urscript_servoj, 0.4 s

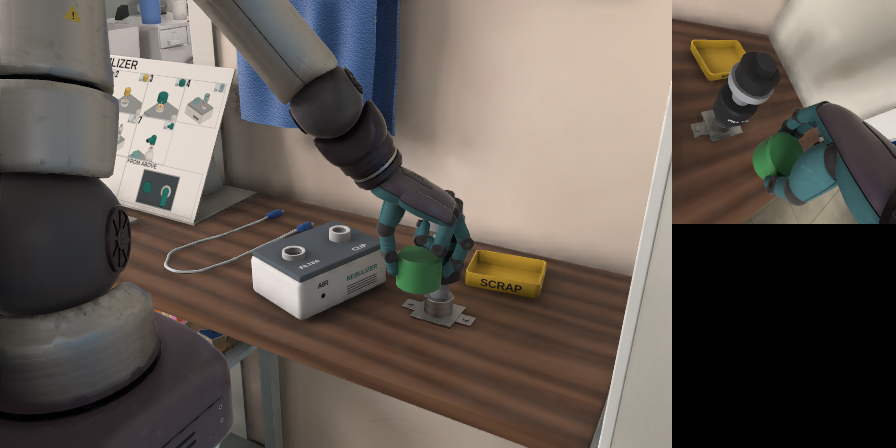R joints -31 27 -44 125 -40 11 84, 459 -121 124, -1 1 -100, 61 -79 -1, 46, tips 16 17 124, 23 78 125, 6 78 125, -10 43 55, -22 42 50. Torso joints 678. Base. Camera -189 -396 489, 78 47 -41, 51 -86 -1
servoj([-0.5404, 0.4720, -0.7710, 2.1811, -0.6918, 0.1978, 1.4676])
rq_move(132)
set_thumb([0.016, 0.017, 0.124])
set_index([0.023, 0.078, 0.125])
set_middle([0.006, 0.078, 0.125])
set_ring([-0.010, 0.043, 0.055])
set_little([-0.022, 0.042, 0.050])
set_torso([0.678])
set_base([0.000, 0.000, 0.0000])

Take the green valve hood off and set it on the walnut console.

servoj([-0.5508, 0.8335, -0.7280, 2.0847, -0.5016, 0.2401, 1.8370])
rq_move(171)
set_thumb([0.019, 0.060, 0.109])
set_index([0.021, 0.055, 0.120])
set_middle([0.006, 0.056, 0.118])
set_ring([-0.010, 0.044, 0.055])
set_base([0.000, 0.000, 0.0001])
